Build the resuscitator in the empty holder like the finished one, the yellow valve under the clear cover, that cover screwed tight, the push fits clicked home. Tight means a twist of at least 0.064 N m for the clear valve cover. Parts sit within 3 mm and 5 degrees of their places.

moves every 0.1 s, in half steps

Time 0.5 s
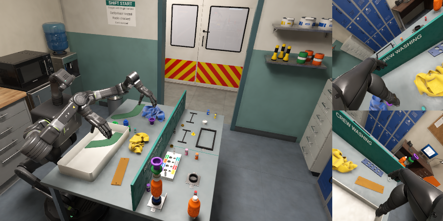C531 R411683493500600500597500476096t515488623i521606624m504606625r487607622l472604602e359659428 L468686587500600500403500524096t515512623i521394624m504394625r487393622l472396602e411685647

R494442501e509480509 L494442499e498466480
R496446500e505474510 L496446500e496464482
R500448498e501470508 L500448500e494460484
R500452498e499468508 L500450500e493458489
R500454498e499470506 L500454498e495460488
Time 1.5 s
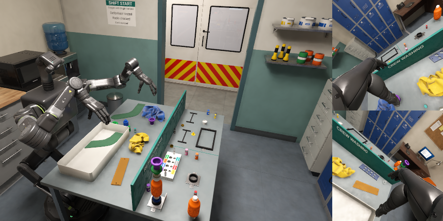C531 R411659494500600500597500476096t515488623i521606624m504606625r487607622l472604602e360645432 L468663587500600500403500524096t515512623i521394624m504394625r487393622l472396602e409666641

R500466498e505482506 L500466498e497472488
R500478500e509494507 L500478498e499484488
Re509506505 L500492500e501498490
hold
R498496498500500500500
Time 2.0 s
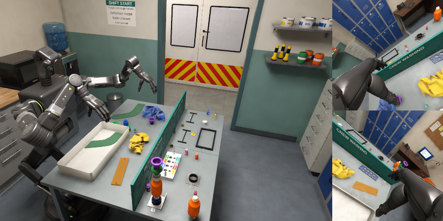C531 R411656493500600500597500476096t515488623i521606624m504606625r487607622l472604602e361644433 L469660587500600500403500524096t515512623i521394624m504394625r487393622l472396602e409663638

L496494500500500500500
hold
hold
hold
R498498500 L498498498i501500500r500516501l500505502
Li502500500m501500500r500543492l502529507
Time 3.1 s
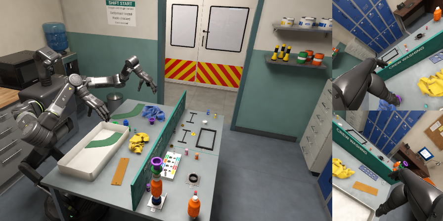C531 R411656493500600500597500476096t515488623i521606624m504606625r487607622l472604602e361643433 L469659587500600500403500524096t515512623i524395624m506394625r490460570l478461565e409663638

L496498500t500499500i500504501m500502500r500500496l500500494
L486510505500504500500t500493501i500510501m500507500
L475528515500508500500t500489501i500514501m500512500
L460550524500512500500t500485501i500512500m500512500
L447566533500514500500t500487500i500511500m500512500
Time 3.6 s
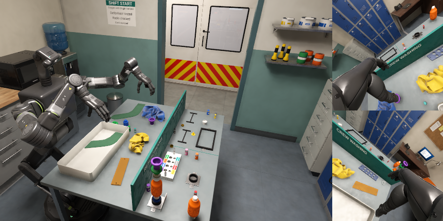C531 R411656493500600500597500476096t515488623i521606624m504606625r487607622l472604602e361643433 L465665589500600500404500528080t515502624i524408626m506405625r490460567l478461560e406667643

L436582539500518500500t500487500i500511500m500512500
L430590541500520500500t500493500i500505500m500512500
L428594543500522502500t500493500i500504500m500505500
L426596544500522502500t500499500i500500499
L428596543500522500500t500491500i500505500m500502500r500499499
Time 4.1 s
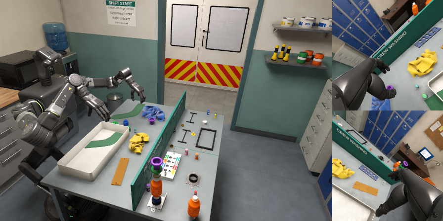C531 R411656494500600500597500476096t515488623i521606624m504606625r487607622l472604602e361643433 L448687599500600500410500544056t515488624i524418625m506417625r490460566l478461560e385678664

L428596541500522500500t499500500i500501500m500501500e382456588
L426596542500522502500t500493499i500504500m500504499e382414582
L426596542500522502500t500502500i500499500m500501500
L426596542500524500500
L430596541498522500500i500499500r500500501
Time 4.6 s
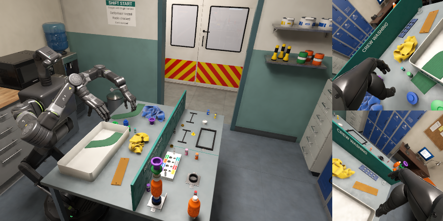C531 R411656494500600500597500476096t515488623i521606624m504606625r487607622l472604602e361643433 L430712610500600501420499561050t515485624i524420625m506420625r490459566l478461560e359654682

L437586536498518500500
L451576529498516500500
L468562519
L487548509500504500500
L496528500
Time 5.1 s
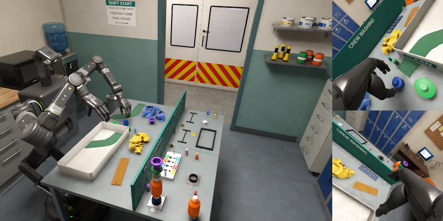C531 R411656494500600500597500476096t515488623i521606624m504606625r487607622l472604602e361643433 L420730617500600500428500569052t515487624i524420625m506419625r490459566l478461560e356641681

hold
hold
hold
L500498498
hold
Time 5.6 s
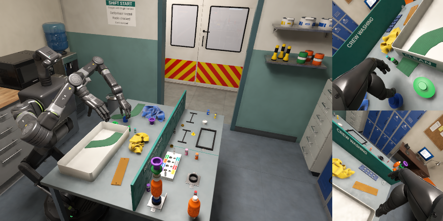C531 R411656494500600500597500476096t515488623i521606624m504606625r487607622l472604602e361643433 L420731617500600500428500569052t515487624i524420625m506419625r490459566l478461560e356643681

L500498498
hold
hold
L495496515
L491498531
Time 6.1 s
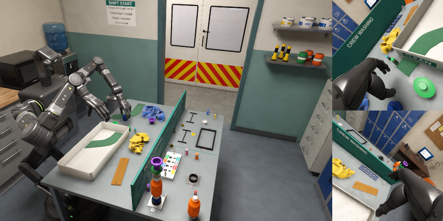C531 R411656494500600500597500476096t515488623i521606624m504606625r487607622l472604602e361643433 L420731618500600500428500569052t515487624i524420625m506419625r490459566l478461560e356642681

L487498550e483450494
L486498558
L488496561
L488500560
L488518545
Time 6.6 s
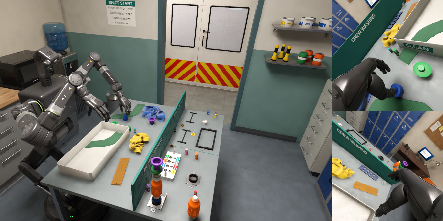C531 R411656494500600500597500476096t515488623i521606624m504606625r487607622l472604602e362643433 L417731631500600500427500569052t515487624i524420625m506419625r490459566l478461560e350634681

L491538531
L495550515
L498552504
L500542498
L500530498
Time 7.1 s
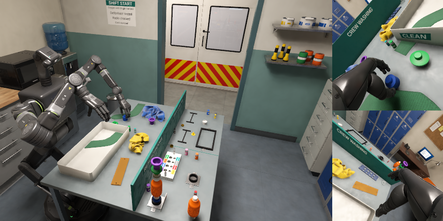C531 R411656494500600500597500476096t515488623i521606624m504606625r487607622l472604602e361644433 L416742636500600500428500569052t515487624i524420625m506419625r490459566l478461560e351641682

L500514498
hold
hold
hold
hold
Lt500495500i500505500m500505500
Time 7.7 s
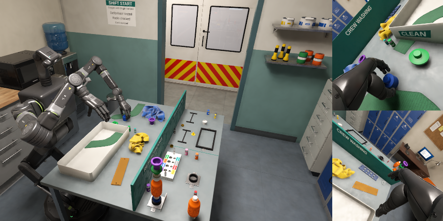C531 R411656494500600500597500476096t515488623i521606624m504606625r487607622l472604602e361644433 L416744636500600500428500569052t515487624i524420625m506420625r490459566l478461560e352643682

hold
Lt500495500i500505500m500505500
Lt500496500i500505500m501505500
Lt500496500i500505500m501505500
Lt500496500i500505500m500505500
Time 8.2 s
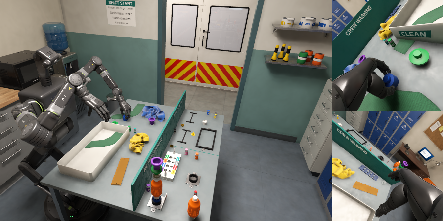C531 R411656494500600500597500476096t515488623i521606624m504606625r487607622l472604602e361644433 L416744636500600500428500569038t515481625i524428625m507427626r490459566l478461560e352643682

Lt500501500i500505500m499500500
Li500505500m500499500
Lt500495499i500501500m500503499r500500499
Lt501487498i499502499m500506498r500500497l501499498
Ll501499497
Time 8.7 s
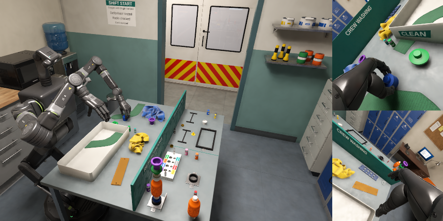C531 R411656494500600500597500476096t515488623i521606624m504606625r487607622l472604602e361644433 L416744636500600500428500569036t515480624i524430625m506428625r490459565l479461559e352642682

Lt501490499r500500497
L500486498t501490498i500505499r500500497l501500497
L500464498t500488498i500506499m500507499
L500436498r500500497l500500498
L500412500t500487498i499506499m500508498r499500497l500500498
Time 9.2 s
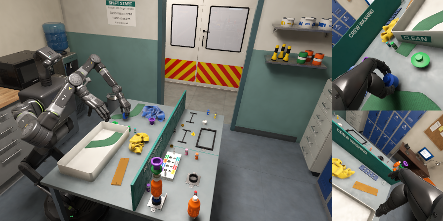C531 R411656494500600500597500476096t515488623i521606624m504606625r487607622l472604602e361644433 L416736636500600500428500569035t515479624i524430625m506428626r491460561l479460555e349638682

L498410498l500500498
L500422498t501486497r500499497l500499498
L500450498i499506499l500499498
L500476498t501485497r500499498
Li499507499r500499498l500499499
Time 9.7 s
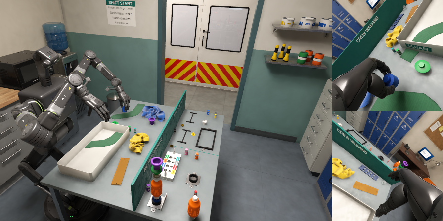C531 R411656494500600500597500476096t515488623i521606624m504606625r487607622l472604602e362644433 L415723636500600500428500569035t515479624i524430625m506428626r490459557l479459552e342630681

Lt501485497i499507498l500499499
Lm500508497r499499499
Lt501484496r499499499
L500498498i499507498m500509497 B499503500
Lt501483496 B498507500
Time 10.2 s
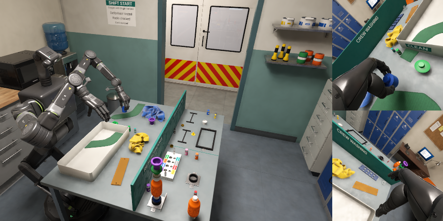C531 R411656494500600500597500476096t515488623i521606624m504606625r487607622l472604602e361643434 L415723636500600500428500569035t515479624i524431625m506429625r490457556l478458551e342630681

Li499508498 B497513499
B496518499
Lt501482496 B494523499
B493528499
B492534498
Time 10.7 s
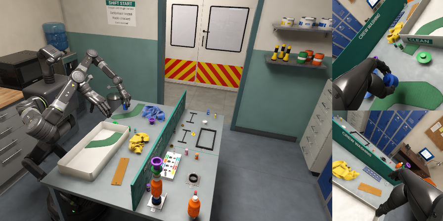C531 R410656506500600500597500476096t515488623i521606624m504606625r487607622l472604602e361644444 L416723648500600500428500569034t515479624i524431625m506428625r490457556l478458551e343630692

B491538498
B489541498
B488545498
B488549498
B487552498
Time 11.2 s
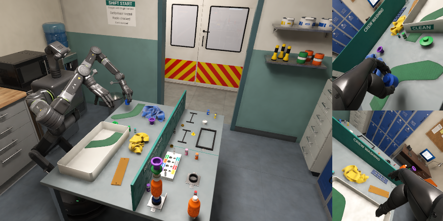C531 R410656530500600500597500475096t515488623i521606624m504606625r487607622l472604602e360643468 L416723672500600500428500570034t515479624i524431625m506428625r490457556l478458551e344630715

B486556497
B486559497
B485561497
B484562497
B484564497
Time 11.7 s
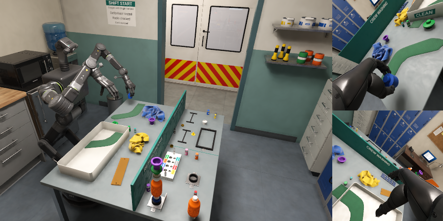C531 R410656562500600500597500474096t515488623i521606624m504606625r487607622l472604602e359644500 L418723705500600500429500571034t515479624i524431625m506428625r490457556l478458551e346630748

B484564497
B484565497
B484565497
B484565497
B484564497
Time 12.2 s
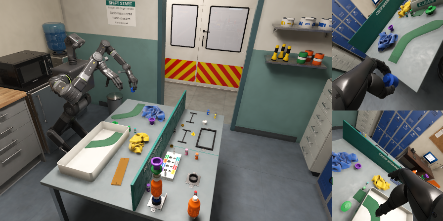C531 R410656598500600500596500473096t515488623i521606624m504606625r487607622l472604602e359643535 L420723740500600500430500571034t515479624i524431625m506428625r490457556l478458551e348630783

B484563497
B485562497
B486558497
B486556497
B486554498
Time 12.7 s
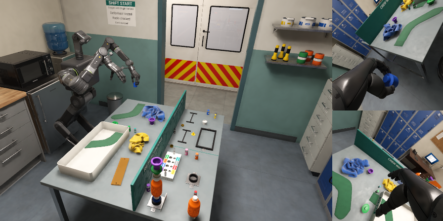C531 R410656626500600500596500472096t515488623i521606624m504606625r487607622l472604602e358644568 L422723768500600500431500572034t515479624i524431625m506428625r490457556l478458551e350630816

B487551498
B489546498
B490543498
B490539498
B491535498
